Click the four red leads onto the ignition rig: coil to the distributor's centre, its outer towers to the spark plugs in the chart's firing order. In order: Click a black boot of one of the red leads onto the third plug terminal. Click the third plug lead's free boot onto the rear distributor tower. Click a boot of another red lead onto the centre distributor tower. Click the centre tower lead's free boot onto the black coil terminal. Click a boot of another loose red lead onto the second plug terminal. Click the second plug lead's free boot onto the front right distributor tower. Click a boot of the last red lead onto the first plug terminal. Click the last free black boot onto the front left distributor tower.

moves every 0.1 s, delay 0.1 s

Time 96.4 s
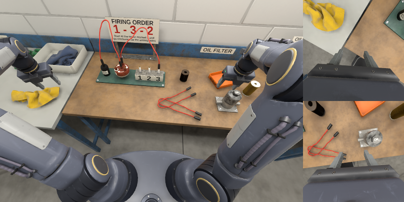C557 R593624351503599515599500483066e559532280 L371624354494599514592500538066e405544277 E500556

R491514493493485500471
R487518491490481500500
R486521490489478500500
R485522490489477499500
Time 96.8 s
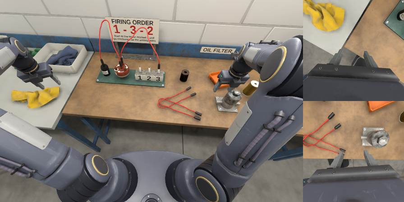C557 R589630349500600505600499504058e559534284 L371624354494599514592500538066e405544278 E500556

R486522490489477497500
R485522490489477496500
R485522490490477496500
R485522490490477495500
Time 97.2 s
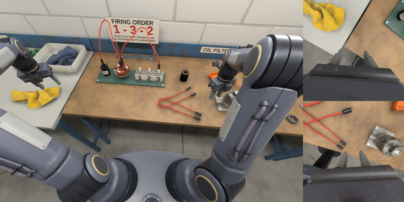C557 R584638345504599491594499534037e555537291 L371624354494599514592500538066e405544277 E500556

R486522490490477494500e478509516
R486522490491477493500
R486522490492477492500
R487523491493479492500
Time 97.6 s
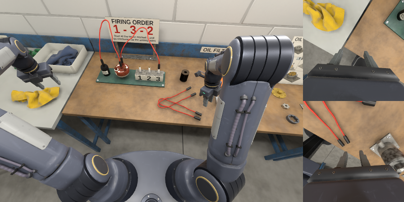C557 R577649341519596479575500567037e548541298 L371624354494599514592500538066e405544277 E500556

R489523493495483494500
R492522495497488496500
R495520496498492497500
R499514498499496498500
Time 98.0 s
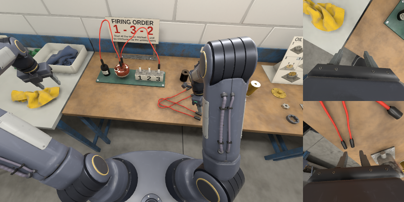C557 R572659338534591478555500584037e539545303 L371624354494599514592500538066e405544277 E500556

R500509498
R501504499
hold
hold
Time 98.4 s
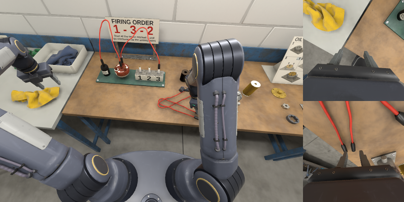C557 R571664338536591478552500586037e536548305 L371624354494599514592500538066e405544277 E500556

hold
hold
hold
R502500499
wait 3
R501504500
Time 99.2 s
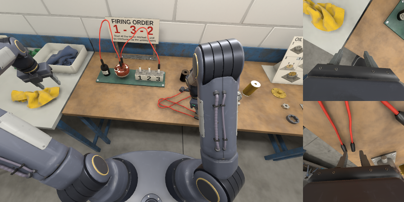C557 R571664338536591478552500585037e537548306 L371624354494599514592500538066e405544277 E500556

R502510501500499500500
R502516501
R502518501
R501514500
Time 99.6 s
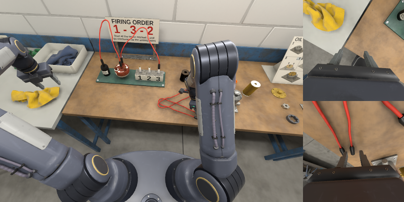C557 R572668339537590478551500586037e536551308 L371624354494599514592500538066e405544277 E500556

R501508500
hold
hold
R500500499500499501463
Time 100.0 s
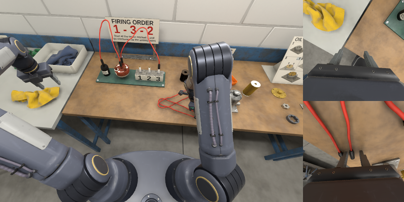C557 R572672339537590478551500586037e536553311 L371624354494599514592500538066e405544277 E500556

hold
R501499499500500500500
hold
hold
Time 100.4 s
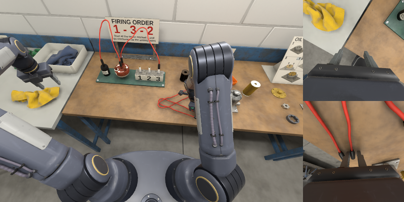C557 R572672339536591478551501586022e536553311 L371624354494599514592500538066e405544277 E500556

hold
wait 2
R503498498
R506495496
R511490494
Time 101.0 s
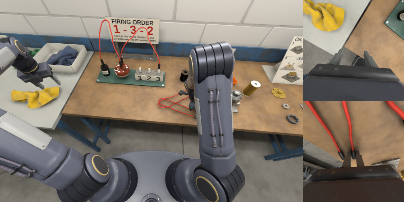C557 R572672339536591478551500586014e536553311 L371624354494599514592500538066e405544277 E500556

R514485492501500501500
R518478490502500502500e514482483
R520471489502500504500e520477476
R518465491504500508500
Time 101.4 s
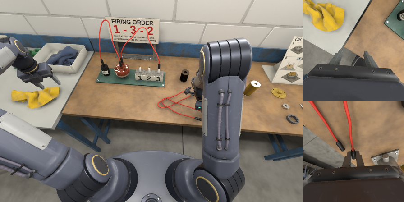C557 R579664335534592480551500586014e541548306 L371624354494599514592500538066e405544277 E500556

R515461494507500512500
R511458497509500516500
R507454499511500519500
R504456500512500520500
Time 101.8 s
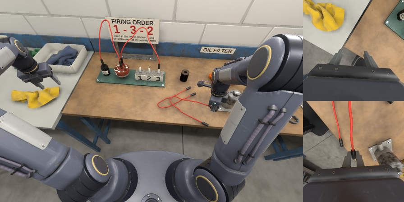C557 R584647333516598491551500586014e557536288 L371624354494599514592500538066e405544277 E500556

R503461501511500519500
R502472501508500514500
R501483501505500508500
R500492500502500504500
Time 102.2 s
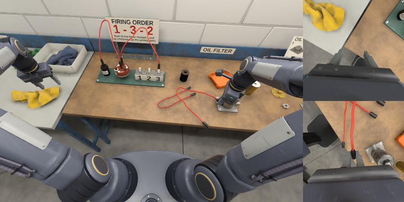C557 R585633334492600505551500586014e571531269 L370624354494599514592500538066e404544278 E500556

hold
hold
R500500499
hold
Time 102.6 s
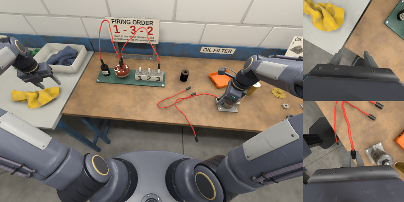C557 R585631334490599506551500586014e572531267 L371624354494599514592500538066e405544278 E500556

hold
R500500499
R499501499
hold
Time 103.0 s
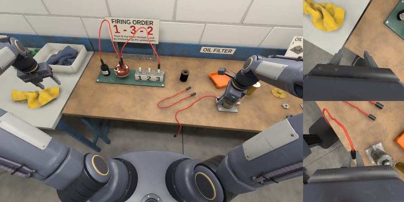C557 R585632334490599506550500586014e572531267 L371624354494599514592500538066e405544278 E500556

hold
hold
hold
hold
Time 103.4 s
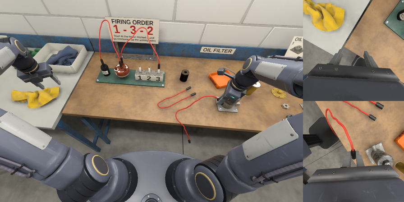C557 R584632334490599506550500586014e572531267 L371624354494599514592500538066e405544278 E500556

hold
hold
hold
hold
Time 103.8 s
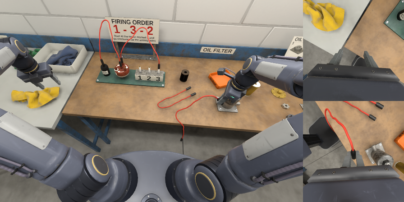C557 R584632334490599506551500586014e572531267 L371624354494599514592500538066e405544278 E500556

hold
hold
hold
hold
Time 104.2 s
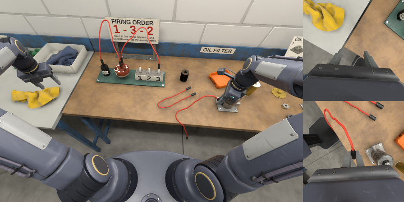C557 R584632334490599506551500586014e572531267 L371624354494599514592500538066e405544278 E500556

hold
hold
hold
hold
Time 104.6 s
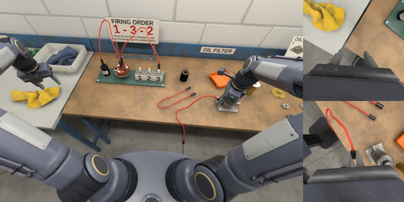C557 R584632334490599506551500586014e572531267 L371624354494599514592500538066e405544278 E500556

hold
hold
hold
hold
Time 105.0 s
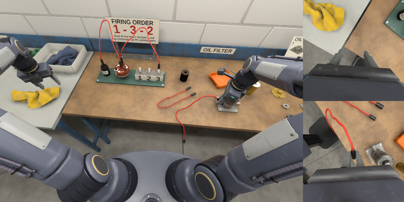C557 R584632334490599506551500586014e572531267 L371624354494599514592500538066e405544278 E500556

hold
hold
hold
hold
